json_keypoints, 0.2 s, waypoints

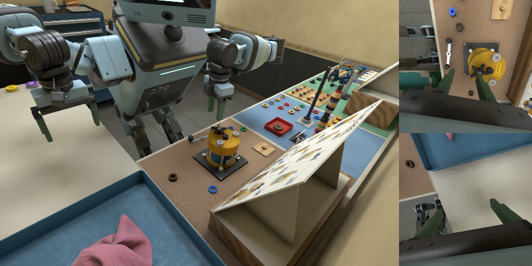R 295 -439 210, 0 0 -100, 0 -100 0, 110. L 428 -25 177, 0 1 -100, 97 -24 0, 49. Base. Camera 862 -513 577, -57 55 -61, 66 75 6
{"right": {"points": [294.4, -439.5, 330.1, 294.6, -374.4, 210.2, 294.5, -504.4, 210.0]}, "left": {"points": [428.0, -25.7, 297.0, 462.1, -33.4, 177.0, 394.8, -16.8, 176.9]}, "base": [0.0, 0.0, 0.000]}

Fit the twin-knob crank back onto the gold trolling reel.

{"right": {"points": [294.5, -439.1, 330.3, 294.7, -374.1, 210.3, 294.6, -504.1, 210.3]}, "left": {"points": [389.4, -15.6, 272.7, 418.7, -20.9, 152.5, 359.1, -7.9, 152.9]}, "base": [0.0, 0.2, 0.000]}
